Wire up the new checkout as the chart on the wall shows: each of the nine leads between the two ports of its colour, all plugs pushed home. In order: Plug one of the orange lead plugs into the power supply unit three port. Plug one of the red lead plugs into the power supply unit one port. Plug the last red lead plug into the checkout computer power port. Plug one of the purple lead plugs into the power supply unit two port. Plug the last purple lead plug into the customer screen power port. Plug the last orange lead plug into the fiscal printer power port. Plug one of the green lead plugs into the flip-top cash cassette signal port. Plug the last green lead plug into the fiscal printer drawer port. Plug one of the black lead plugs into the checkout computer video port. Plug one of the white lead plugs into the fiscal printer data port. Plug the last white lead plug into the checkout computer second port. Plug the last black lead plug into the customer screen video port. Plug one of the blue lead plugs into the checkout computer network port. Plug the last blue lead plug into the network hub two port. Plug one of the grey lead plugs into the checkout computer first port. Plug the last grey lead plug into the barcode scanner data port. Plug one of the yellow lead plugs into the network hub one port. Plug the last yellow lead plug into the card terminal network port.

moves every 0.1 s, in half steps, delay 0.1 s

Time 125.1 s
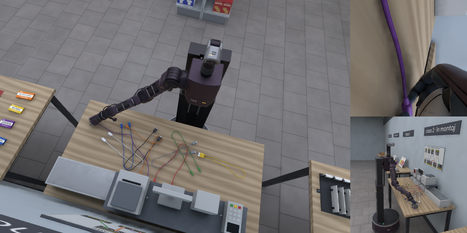C564 R370853406443570543440500420008t514522590i515549592m505537562r492533556l482533550e467797427

Ri500495500
Rt500503499i500498499
Rt501511496i502492494m500500498r500501498l500500498
Rt502517494i503488491m500500497r500500497
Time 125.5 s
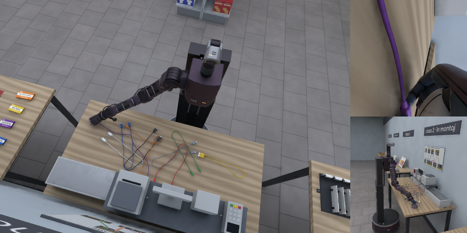C564 R370853406443570543440500420006t514522590i516545592m505537562r492533556l482533550e467797427

Rt501511496i502490494l501500498
Rt501511495i503488492m500500497r500500498l501501498
Rt501512494i503487491m500500497r500500498
R502480499i503486491r500500498l500500498
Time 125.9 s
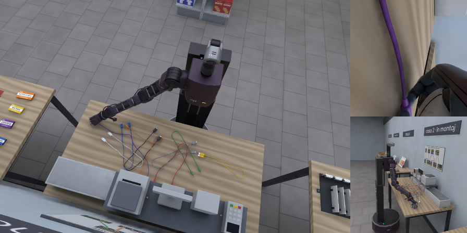C564 R370853406443570543440499420003t515525591i516545592m505537559r492534552l483533548e467797427

R502446499i503486490m500500497r500500498l500500498
R502408499t501513493i503485489r500500498
R503382501m500500498r500500498l500500498
R502370499t501516491i504483487m500500498r500500498
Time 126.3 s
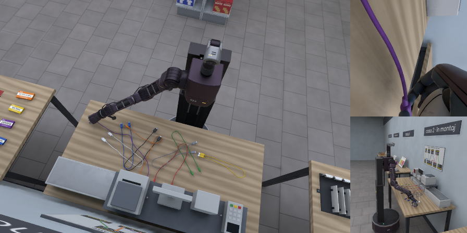C564 R370840406443570543440499420003t515525591i516545592m505537556r492534550l482534545e468796435

R502366499t502518489i504481484m500500498r500501498l500500498e482476534
R502368499t502520488i505479482e476474526
R501370497t503522486i506478480m500501499l500501499e471470519
R501384497t503523485i506477479m500501499r499501499
